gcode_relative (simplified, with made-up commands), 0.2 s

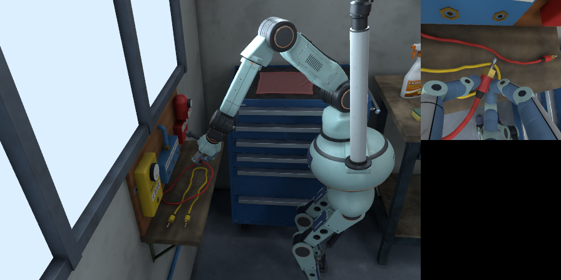R 495 205 912, 46 -25 -85, -46 -89 1, 7, tips 0 -25 145, 5 2 147, -4 2 146. Camera 75 1335 1753, 27 -80 -53, -96 -27 -7

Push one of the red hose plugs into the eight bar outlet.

G91 G1 X5.0 Y24.7 Z4.6 A0.1 B-0.1 C8.0 S44.3
